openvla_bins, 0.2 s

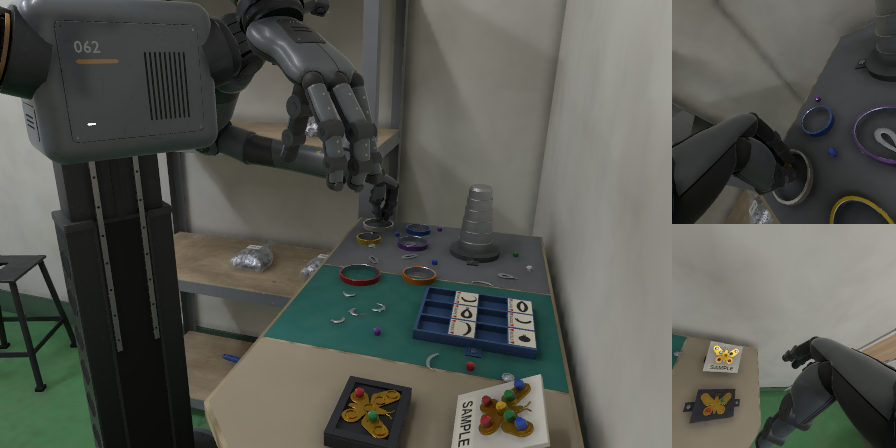R -12 -62 498, -1 94 33, 63 26 -73, 96, tips 17 -13 122, 29 106 123, 6 107 125, -18 107 121. L 117 -23 1286, -3 91 41, -74 25 -63, 4, tips 17 -35 123, 24 -55 125, 6 -55 124, -13 -41 62. Base. Camera 440, 1 -94 -33

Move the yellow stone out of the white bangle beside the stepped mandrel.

128 128 128 128 128 128 255 128 128 128 128 128 128 128 128 128 128 128 128 143 134 110 128 137 131 0 128 128 128 128 128 128 128 128 128 128 128 128 128 128 128
